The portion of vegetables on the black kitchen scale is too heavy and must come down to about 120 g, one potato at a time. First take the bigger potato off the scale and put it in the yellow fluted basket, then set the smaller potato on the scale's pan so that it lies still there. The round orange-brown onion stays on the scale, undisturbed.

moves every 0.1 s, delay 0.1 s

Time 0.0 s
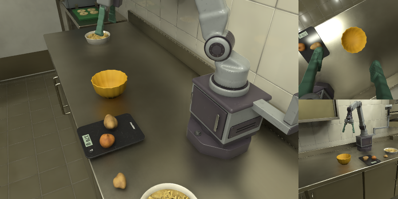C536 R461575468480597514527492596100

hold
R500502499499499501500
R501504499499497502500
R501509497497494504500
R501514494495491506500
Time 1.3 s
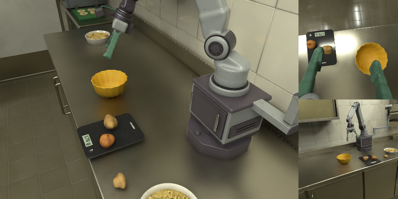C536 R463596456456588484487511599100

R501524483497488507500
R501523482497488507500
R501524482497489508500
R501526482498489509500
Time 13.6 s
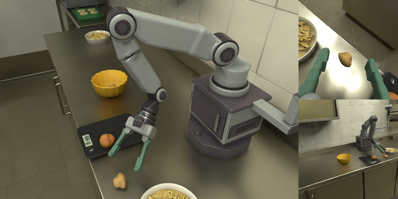C536 R483641368459565436416500554080

R496511494500497500500
R494519490500496500500
R493526487500496500500
R494526487500497500500
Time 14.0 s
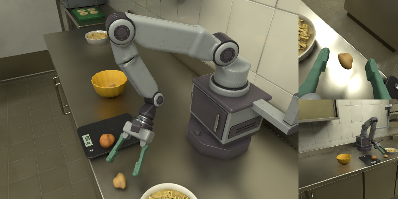C536 R482646366461565434414500551080

R495522490500498499500
R496515493
R498509496
R499505498
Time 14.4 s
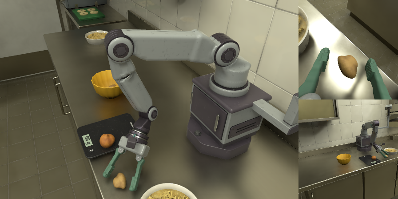C536 R479655361464565433412500548080

hold
hold
hold
R500500501500500500460
R500500500500500500460
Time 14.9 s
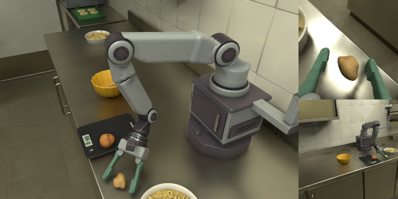C536 R479657360464565433412500548080

R500500500500500500460
hold
hold
hold
R500500500500500500460
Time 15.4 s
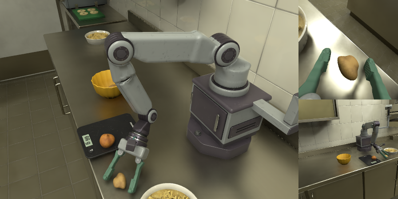C536 R479657360464565433412500548066

R500500500500500500460
R501500500500500500490
R501500500500500500490
R500500500500500500490
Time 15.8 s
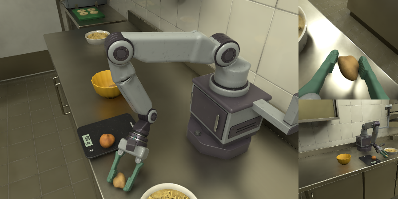C536 R479657360464565433412500548043

hold
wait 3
R500492500
R500484502
R499475510500501500500
